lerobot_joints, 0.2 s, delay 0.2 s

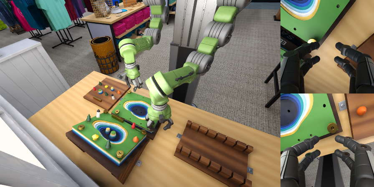R joints -6 -37 85 60 128 138 -119, 429 -160 92, 0 0 -100, -29 -96 0, 33, tips 18 -25 147, 18 25 147, -18 25 146, -18 -25 147. L joints -11 27 21 62 124 143 83, 598 98 91, 0 -1 -100, -63 78 0, 34, tips 19 25 146, 18 -25 147, -18 -25 147, -18 25 146. Torso joints 759. Base. Camera 873 235 622, -55 -44 -71, -54 83 -10
{"right_j1.pos": -6.2, "right_j2.pos": -37.5, "right_j3.pos": 85.2, "right_j4.pos": 60.1, "right_j5.pos": 127.9, "right_j6.pos": 137.6, "right_j7.pos": -118.9, "right_grip.pos": 26, "right_thumb_x.pos": 18.3, "right_thumb_y.pos": -24.6, "right_thumb_z.pos": 146.5, "right_index_x.pos": 18.4, "right_index_y.pos": 24.8, "right_index_z.pos": 146.6, "right_middle_x.pos": -18.4, "right_middle_y.pos": 24.7, "right_middle_z.pos": 146.5, "right_ring_x.pos": -18.4, "right_ring_y.pos": -24.7, "right_ring_z.pos": 146.7, "left_j1.pos": -10.8, "left_j2.pos": 27.1, "left_j3.pos": 21.4, "left_j4.pos": 61.9, "left_j5.pos": 124.1, "left_j6.pos": 143.0, "left_j7.pos": 83.5, "left_grip.pos": 27, "left_thumb_x.pos": 18.5, "left_thumb_y.pos": 25.0, "left_thumb_z.pos": 146.5, "left_index_x.pos": 18.4, "left_index_y.pos": -24.8, "left_index_z.pos": 146.5, "left_middle_x.pos": -18.4, "left_middle_y.pos": -24.8, "left_middle_z.pos": 146.5, "left_ring_x.pos": -18.4, "left_ring_y.pos": 25.2, "left_ring_z.pos": 146.4, "t1.pos": 758.6, "forward.pos": 0.0, "left.pos": 0.0, "turn_left.pos": 0.0}

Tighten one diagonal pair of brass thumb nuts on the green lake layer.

{"right_j1.pos": -3.0, "right_j2.pos": -35.5, "right_j3.pos": 84.9, "right_j4.pos": 58.2, "right_j5.pos": 128.0, "right_j6.pos": 137.0, "right_j7.pos": -147.5, "right_grip.pos": 27, "right_thumb_x.pos": 18.3, "right_thumb_y.pos": -24.0, "right_thumb_z.pos": 146.4, "right_index_x.pos": 18.4, "right_index_y.pos": 25.2, "right_index_z.pos": 146.7, "right_middle_x.pos": -18.4, "right_middle_y.pos": 24.3, "right_middle_z.pos": 146.4, "right_ring_x.pos": -18.4, "right_ring_y.pos": -25.0, "right_ring_z.pos": 146.8, "left_j1.pos": -12.9, "left_j2.pos": 26.5, "left_j3.pos": 26.0, "left_j4.pos": 56.2, "left_j5.pos": 126.1, "left_j6.pos": 140.1, "left_j7.pos": 37.2, "left_grip.pos": 27, "left_thumb_x.pos": 18.5, "left_thumb_y.pos": 25.1, "left_thumb_z.pos": 146.8, "left_index_x.pos": 18.4, "left_index_y.pos": -25.2, "left_index_z.pos": 147.0, "left_middle_x.pos": -18.4, "left_middle_y.pos": -25.3, "left_middle_z.pos": 147.0, "left_ring_x.pos": -18.4, "left_ring_y.pos": 25.4, "left_ring_z.pos": 146.7, "t1.pos": 758.2, "forward.pos": 0.0, "left.pos": -0.1, "turn_left.pos": 0.0}
